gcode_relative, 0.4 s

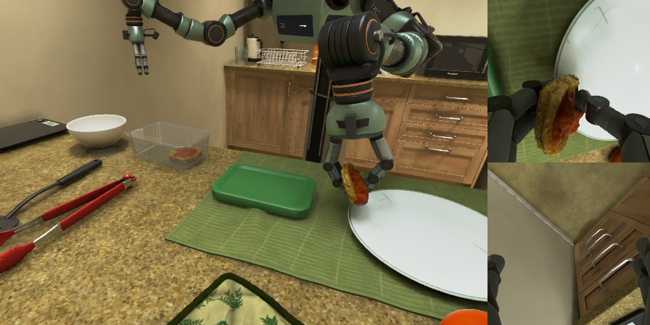R 657 -237 161, 0 0 -100, 0 100 0, 126, tips 0 -75 146, 12 74 147, -12 74 147. L 416 669 75, -15 19 -97, -58 78 24, 12, tips 0 14 144, 12 -15 145, -12 -16 146. Camera 789 971 320, -39 -81 -44, -90 43 2

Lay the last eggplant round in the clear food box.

T2 G91 G1 X8.0 Y-12.6 Z6.2 A0.2 B-1.4 C5.5 S0.4
T2 M100 (index) 0.0 0.9 -0.1
